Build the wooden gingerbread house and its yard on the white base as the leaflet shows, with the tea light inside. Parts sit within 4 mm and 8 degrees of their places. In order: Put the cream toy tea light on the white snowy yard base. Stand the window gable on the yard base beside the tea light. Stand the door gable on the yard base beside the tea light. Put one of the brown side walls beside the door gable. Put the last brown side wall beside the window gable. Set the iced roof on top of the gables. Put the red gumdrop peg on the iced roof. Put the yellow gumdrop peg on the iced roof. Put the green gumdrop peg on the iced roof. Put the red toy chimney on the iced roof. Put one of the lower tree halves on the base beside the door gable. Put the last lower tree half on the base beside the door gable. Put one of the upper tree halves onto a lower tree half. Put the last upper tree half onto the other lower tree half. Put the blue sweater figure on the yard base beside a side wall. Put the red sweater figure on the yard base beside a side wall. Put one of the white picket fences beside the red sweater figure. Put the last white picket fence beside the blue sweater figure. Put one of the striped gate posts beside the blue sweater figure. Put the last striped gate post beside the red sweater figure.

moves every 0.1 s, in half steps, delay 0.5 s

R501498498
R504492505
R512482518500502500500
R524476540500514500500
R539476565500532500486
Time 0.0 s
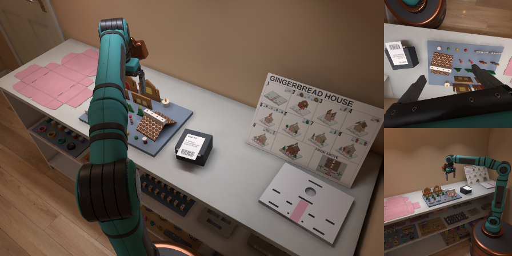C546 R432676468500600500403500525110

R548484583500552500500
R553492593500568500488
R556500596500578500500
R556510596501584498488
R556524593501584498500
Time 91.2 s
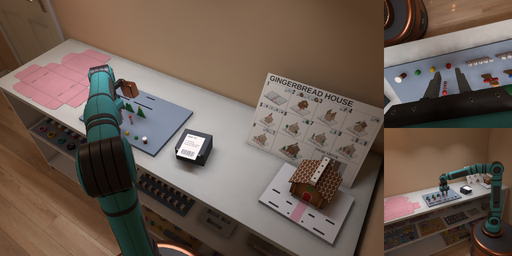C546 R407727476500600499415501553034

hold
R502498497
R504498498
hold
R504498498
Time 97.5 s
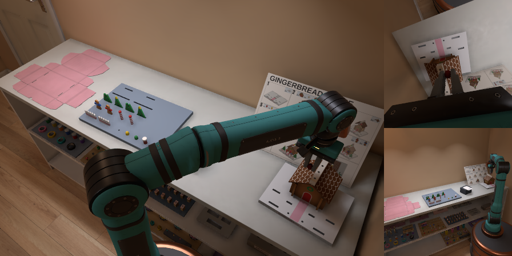C546 R584693385499600501422499562014

hold
hold
hold
R496498499
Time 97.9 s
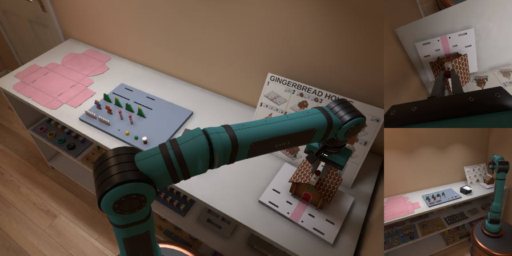C546 R587697383500600500422500562014

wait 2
R496500499
R496504499
R496508499
R496510499
R496512499
R496512499
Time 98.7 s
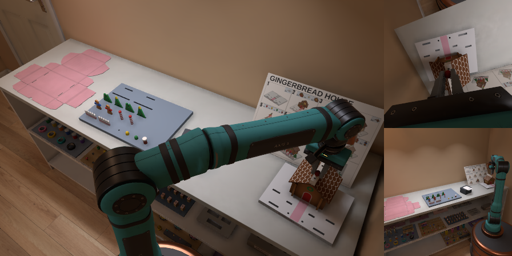C546 R587697383500600500422500562014

R498512499
R498512499
R498512499
R498512499
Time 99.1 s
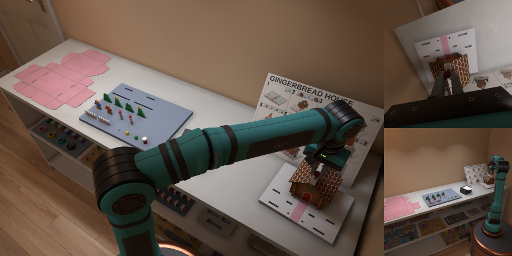C546 R587698384500600500422500562014

R498512499
R497510498
R497506498
R497504498
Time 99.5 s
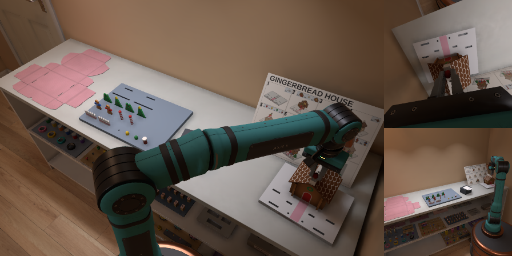C546 R587700384500600500422500562014

hold
R498498499
hold
hold
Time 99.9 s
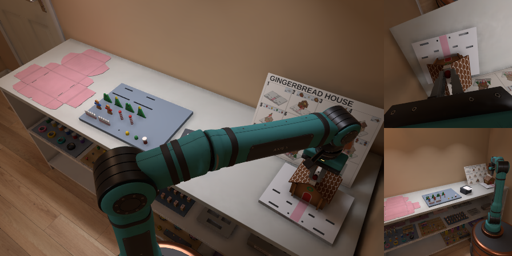C546 R587703384500600500422500562014

hold
hold
hold
R497498498500500500516
hold
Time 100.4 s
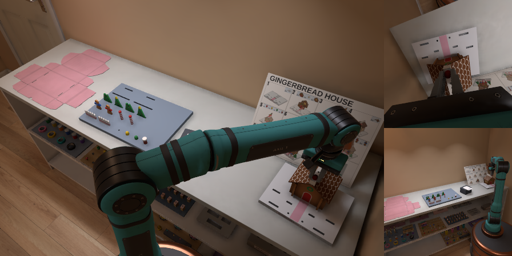C546 R587703384500600500422500562014

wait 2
R498494499
R498478499
R496460499
R481448507
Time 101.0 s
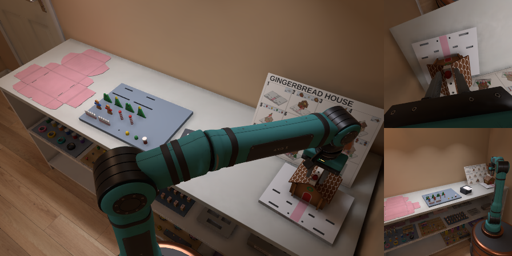C546 R587703384500600500422500562030

R462448518
R426456535
R397464549500498500500
R372472561
R357478570
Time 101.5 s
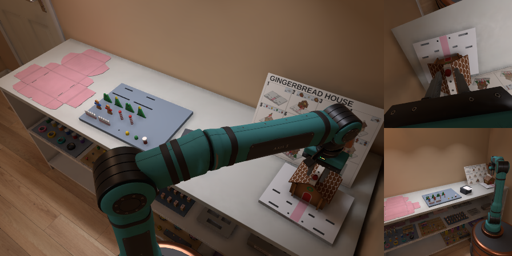C546 R586698384500600500422500562030

R350484573500498500500
R346490575
R343492575502496501500
R343494575502496501503
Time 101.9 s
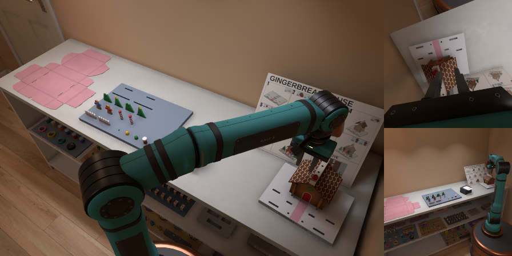C546 R573692391500600500421500562030

R343496575
R343498575502498501500
R343498575502498501500
R343498575
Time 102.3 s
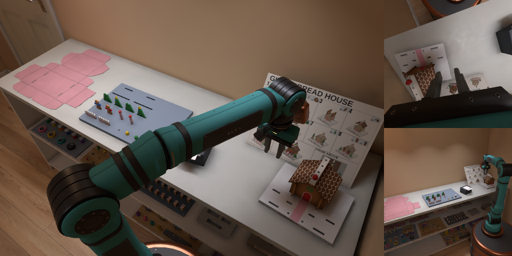C546 R552691401501600499421501561030

R343498575502496501500
R345498576
R345498576
R345498576502498504500
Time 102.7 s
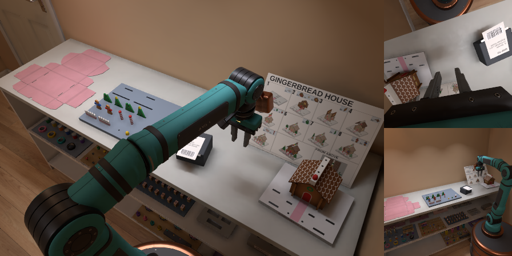C546 R524690415501600499420501559033

R343498575502498504500
R343498575501496503500
R343500575
R345504576502496501500
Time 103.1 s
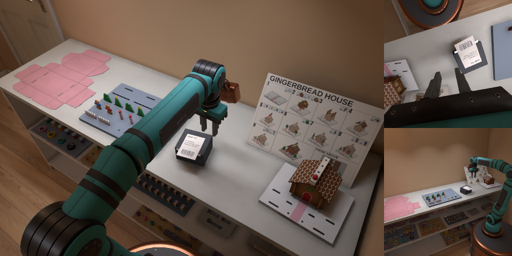C546 R499690428501600499419501558033

R345510576
R345516576
R346526575501498503500
R349538574
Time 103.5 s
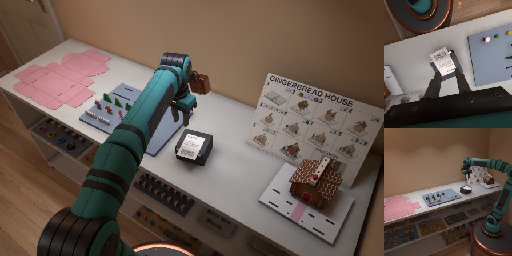C546 R478690438501600499418501557033

R355558571501496503500
R363578567
R380600559
R399618550501498503500
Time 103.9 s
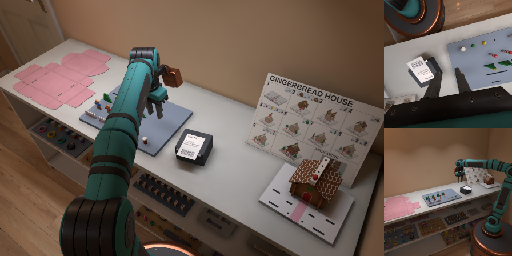C546 R453692451501600500417501556033

R425628536
R450628524
R472610513
R488586507
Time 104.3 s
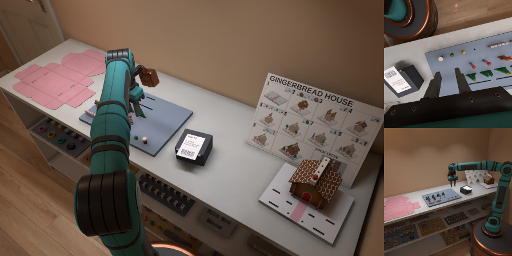C546 R428703464501600500416501554033

R496554502
hold
hold
hold
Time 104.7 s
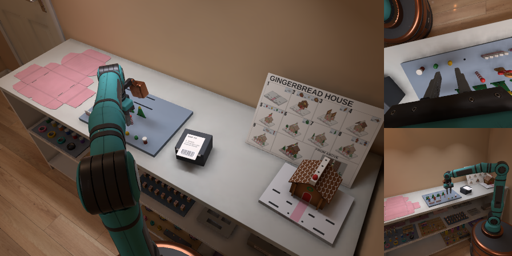C546 R419721469501600499415501553033

hold
hold
hold
R504498498
